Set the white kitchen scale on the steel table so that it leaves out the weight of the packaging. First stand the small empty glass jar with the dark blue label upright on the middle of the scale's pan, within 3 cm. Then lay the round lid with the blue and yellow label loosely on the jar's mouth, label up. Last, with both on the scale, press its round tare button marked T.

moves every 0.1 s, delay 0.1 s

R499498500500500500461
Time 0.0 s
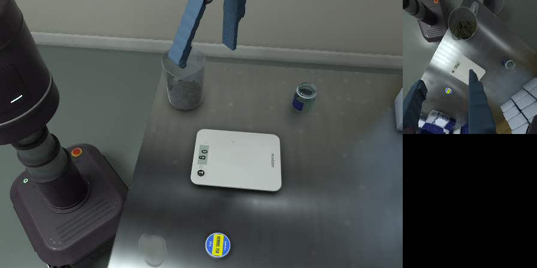C552 R510614395499600500580501561116e458508403

R500500500500502499500
R503504501501506497500
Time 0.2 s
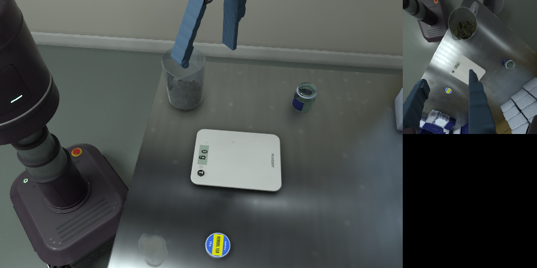C552 R510614395499600500580501560103e458508403

R508508502503511495500
R513512502504516493500
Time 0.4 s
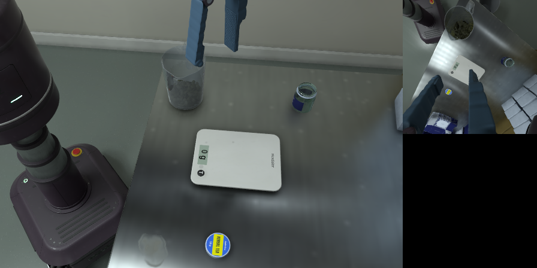C552 R512616395503600502585497553077e458509402

R517515503505520491500
R518516504506522489500
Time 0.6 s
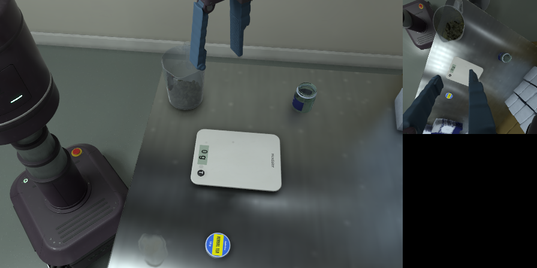C552 R516620396509599505591490539077e458511400

R519517504507523489500
R519517503509524490500
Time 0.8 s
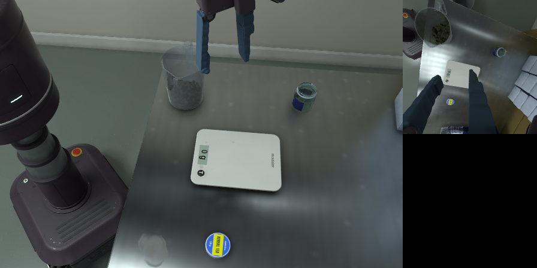C552 R520625397517598508596481522077e458513398

R520517503510523490500
R519518504511523490500
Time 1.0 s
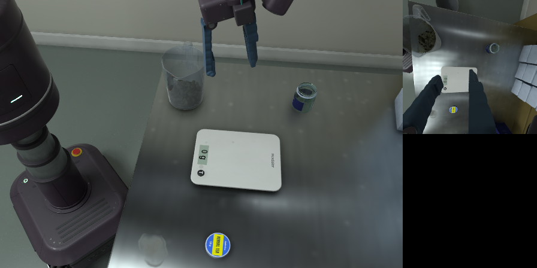C552 R525629397525596511597474503077e458517396

R518518504511522491500
R519517503512522491500
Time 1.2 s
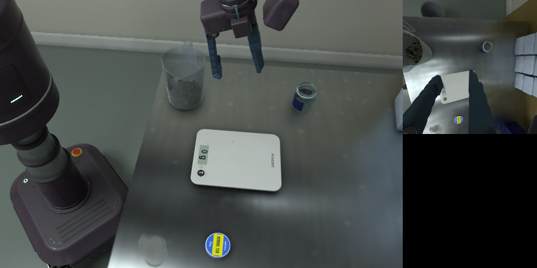C552 R529633398533593514594469484077e458521393

R520517503513521491500
R519517504514521491500
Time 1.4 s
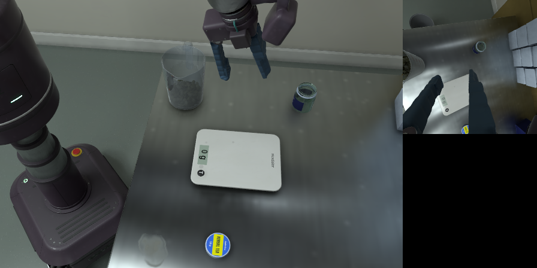C552 R534638398541590517588466466077e459526391

R518516504515521492500
R518516504516520492500
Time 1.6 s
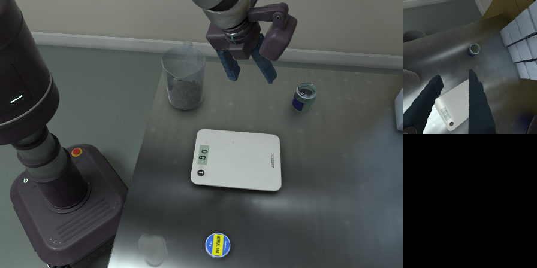C552 R539642399549585520579466449077e458532388

R518518505517519493500
R517518503517519494500
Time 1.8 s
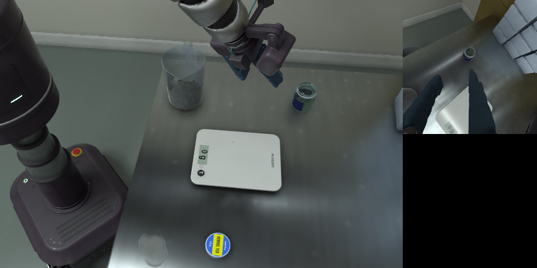C552 R542645400554581523572470437077e458536387

R518517502517519494500e496541510
R517518504518518494500e499541512
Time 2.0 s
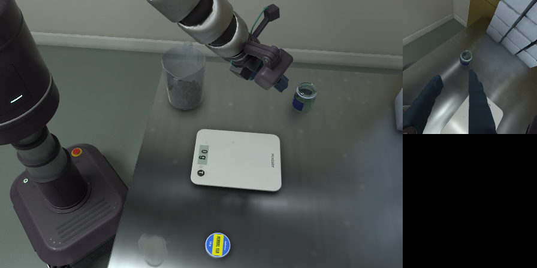C552 R546649401560576525561477424077e457545388

R517514502517516493500e501539511
R516513502516514494500e503535509
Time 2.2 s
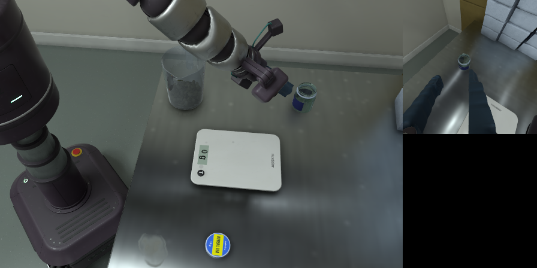C552 R550654401566570527549487414077e458554390

R513507502513510495500e503527507
R507503501508507496500e501517505
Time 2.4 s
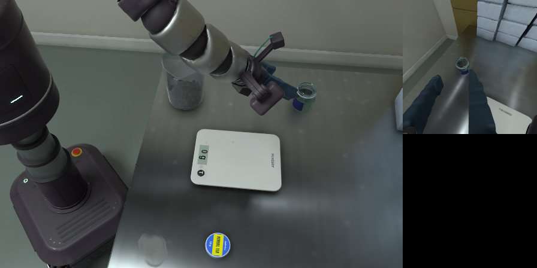C552 R554657402570565529541496409077e459561391

R504499501504504497500e501508502
Re502503500
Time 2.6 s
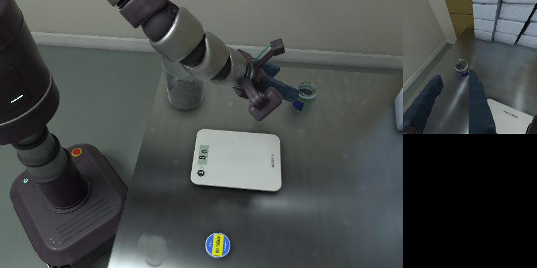C552 R555658402573562528536500407077e459565392

hold
hold
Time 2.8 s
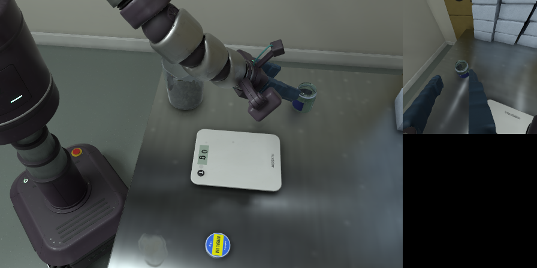C552 R555658402573562528536500407077e459565392

R499498500
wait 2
R498496500
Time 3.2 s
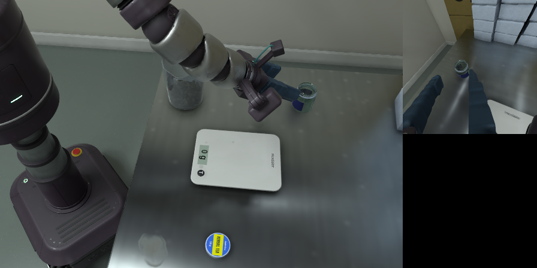C552 R556658402573562528536500407077e459565392

hold
hold
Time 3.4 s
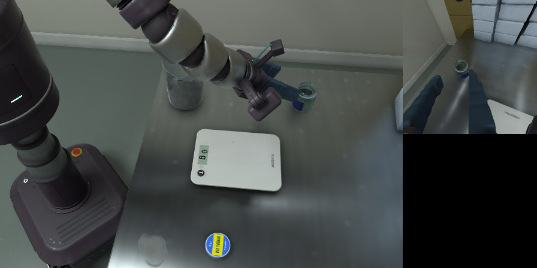C552 R555658402573562528536500407077e459565392

R499499500
R503502502
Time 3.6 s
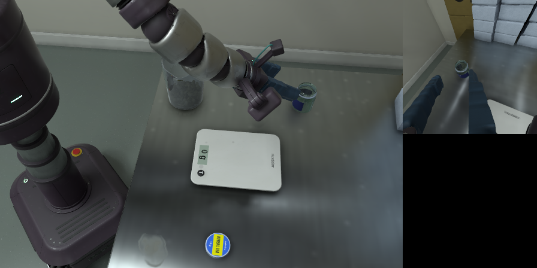C552 R555658402573562528536500407077e459565392

R508507504
R515515506
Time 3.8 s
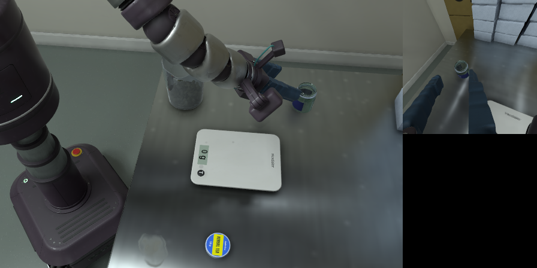C552 R557659402573562529537500407077e460566392

R520522509
R524525512501501499500
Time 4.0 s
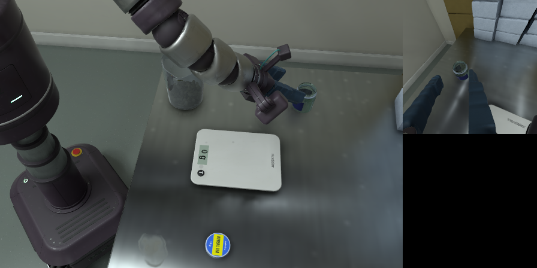C552 R562665404573562529537500407077e466574397

R525525511
R520522511
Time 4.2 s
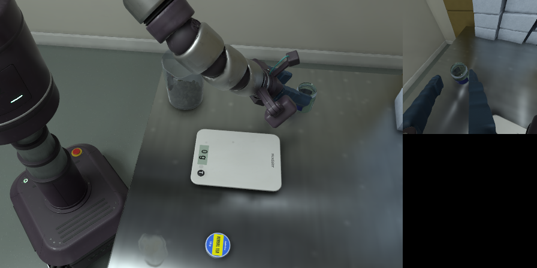C552 R567670406572562530537501407077e468578398

R516515510
R512510508
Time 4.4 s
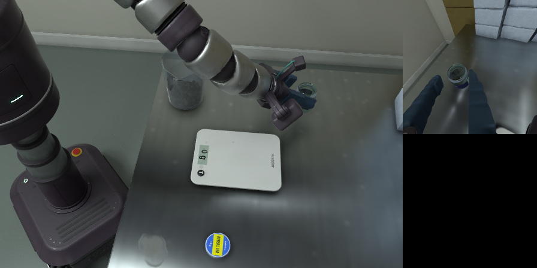C552 R572675409573562529537501407077e472588401

R508506506
R502504503
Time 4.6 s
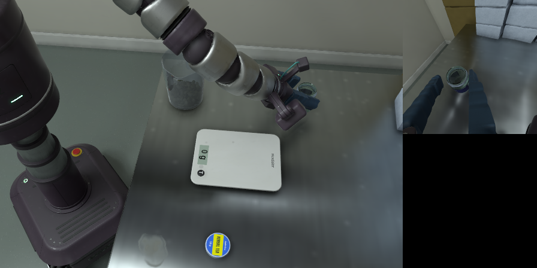C552 R574676410573562529537501407077e472589402

hold
hold
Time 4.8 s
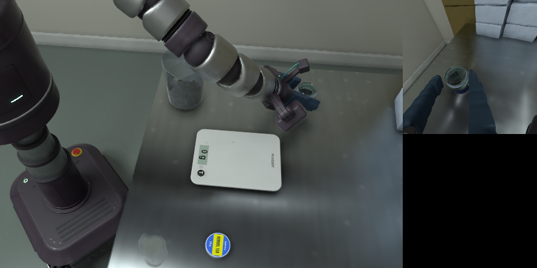C552 R574678410573562529536500407077e473591403

R499498500
R499498500500500500464
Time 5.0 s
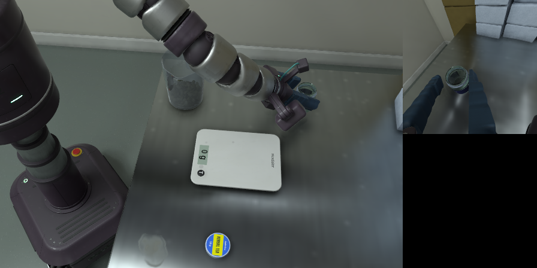C552 R574678410574561529536500407077e472591403

hold
hold
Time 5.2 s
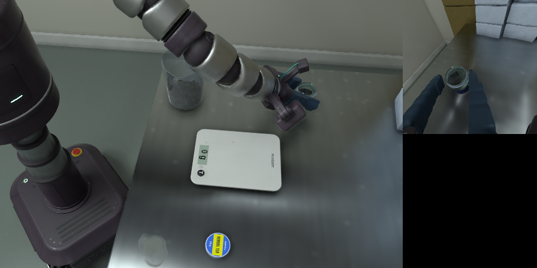C552 R574678410573562529536500407067e473591403

hold
R499496500
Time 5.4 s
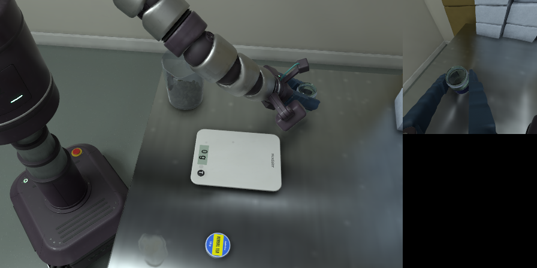C552 R574678410573562529536500407057e473591403

R498491499
R495483497
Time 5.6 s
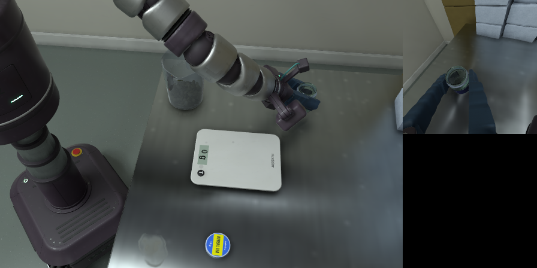C552 R574676410574561529536500407057e473590403

R490473492500501500500
R485466486500502501500
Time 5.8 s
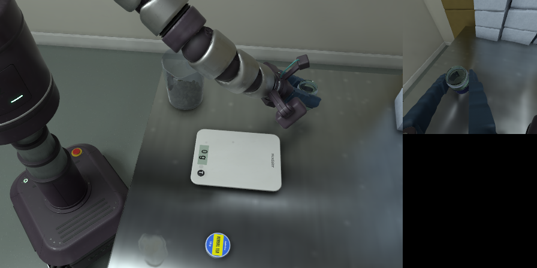C552 R573671408574561528535500406057e471585402

R478465479499503501500
R470472472500504502500
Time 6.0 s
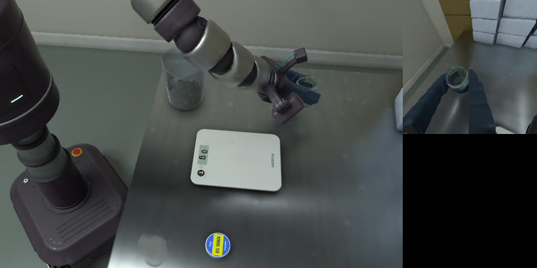C552 R570666405575561526533500406057e470580401

R466481468500505502500
R465489465500505502500e476477470
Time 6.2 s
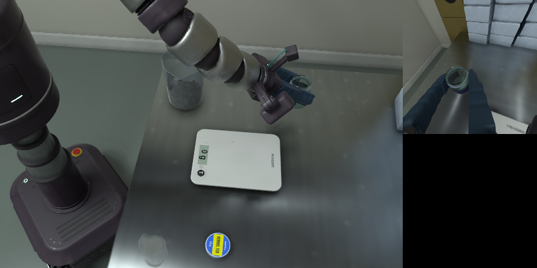C552 R561660397576561522528500404057e462569395

R464495464500505501500e477482462
R463498464500505501500e477484457
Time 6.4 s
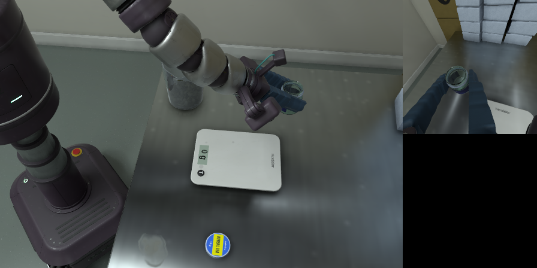C552 R556659391577561519525499403057e459567392

R462498464501504501500e474487455
R462500463501504502500e474491457
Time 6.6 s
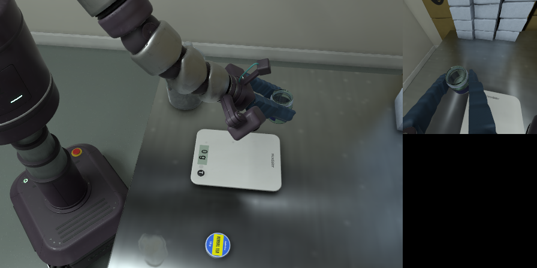C552 R545659382578561514519499402057e449563379

R464503464501504501500e475496460
R465508465501505501500e478502464
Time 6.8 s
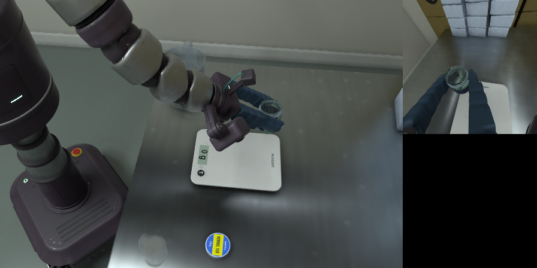C552 R538660374578561511515499401057e443562371

R470512471501504500500e482506469
R475512475500503500500e487507474
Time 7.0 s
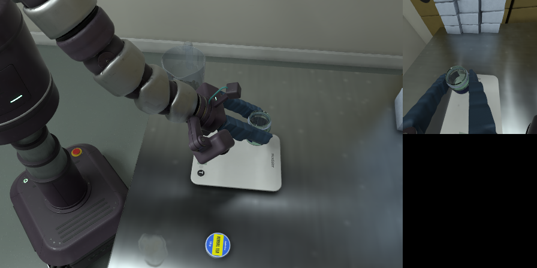C552 R531663367579561508511500401057e438564365

R483509485e494505483
R490504491e499502489
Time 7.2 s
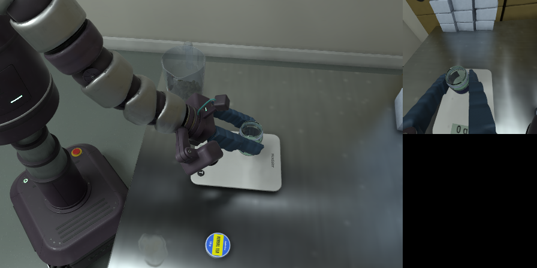C552 R528665364579561508510500401057e436565362

R494502495500501501500e501500494
hold
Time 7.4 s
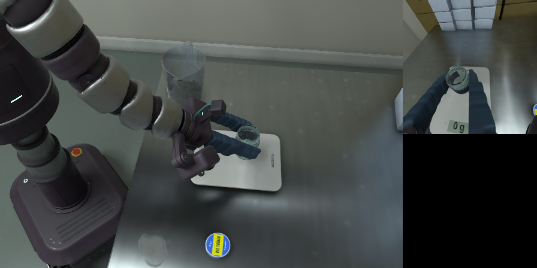C552 R527666363579561507509500400057e436565360

hold
hold
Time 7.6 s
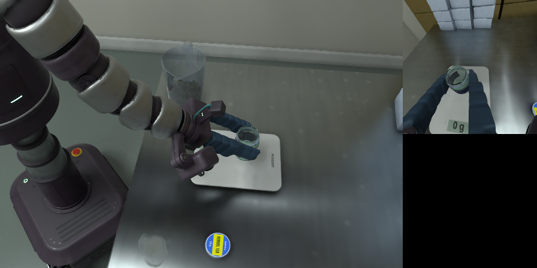C552 R527666363579561507509500400057e436565360

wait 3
R498498501
hold
hold
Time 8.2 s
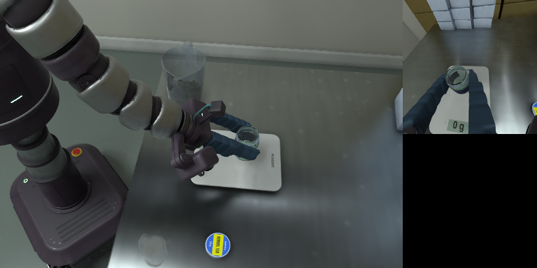C552 R527666363579561507509500400057e436565360

hold
R496504500
R494511500e506508496
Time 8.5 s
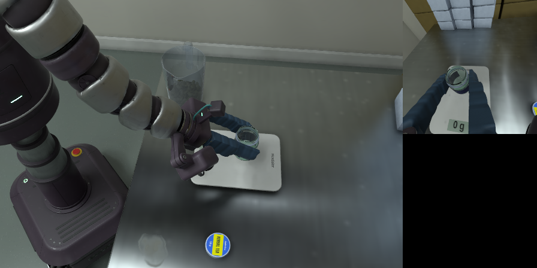C552 R527666363579561507509500400057e436565360

R496513500e507510498
R498509501501499499500
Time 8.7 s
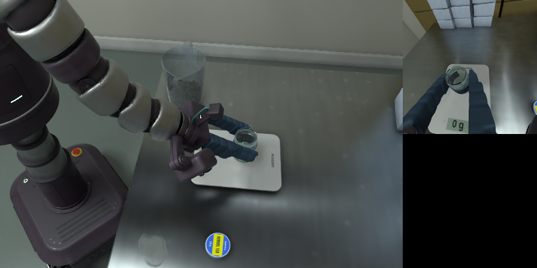C552 R525670363578562507509500400057e438568360

R499503500
R498500500
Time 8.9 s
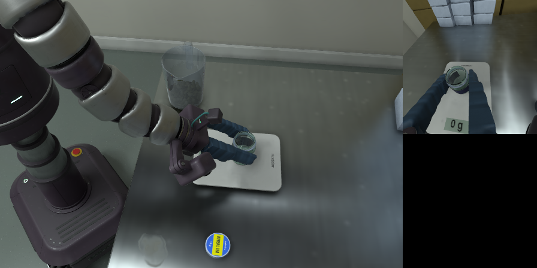C552 R525672363579561508510500400057e438570360

hold
hold
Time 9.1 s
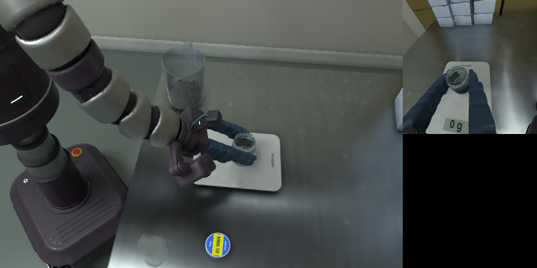C552 R525672363579561508509500400057e438570360

hold
R499498501500500500520
hold
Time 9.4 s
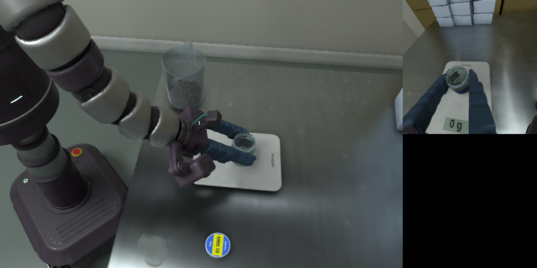C552 R525672363579561508509500400057e438570360

hold
hold
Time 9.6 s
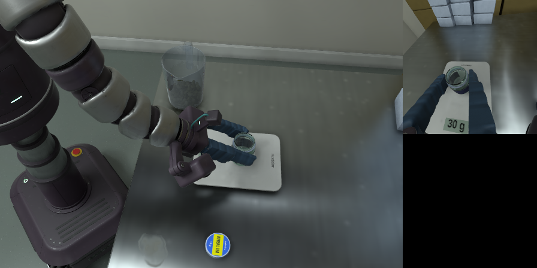C552 R525672363579561508509500400070e438570360

hold
hold
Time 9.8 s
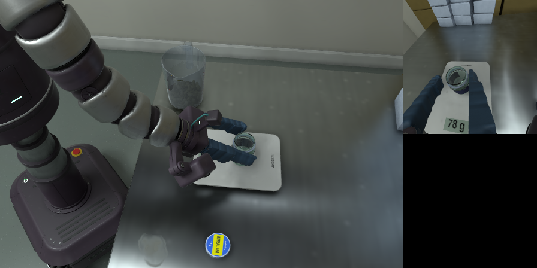C552 R525672363579561508509500400077e438570360

R497496499
R493492497e495494492
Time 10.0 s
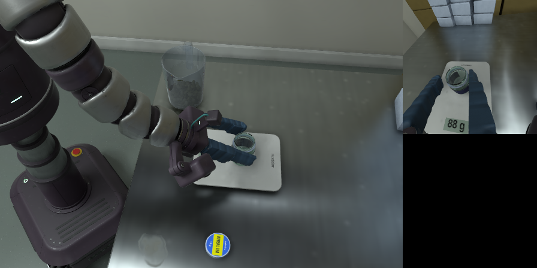C552 R525672363579561508509500400077e438570360

R485485494e484489485
R475478493500501500500e472482477
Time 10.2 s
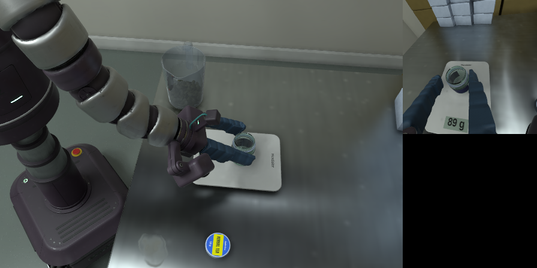C552 R523671362579561507509500400077e434568357

R469475485500502501500e466479472
R467479474501503502500e468479470
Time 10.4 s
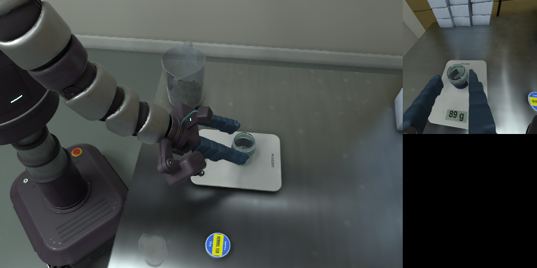C552 R517666360579562505507499400077e425564351

R472487460501504502500
R480500452501505502500
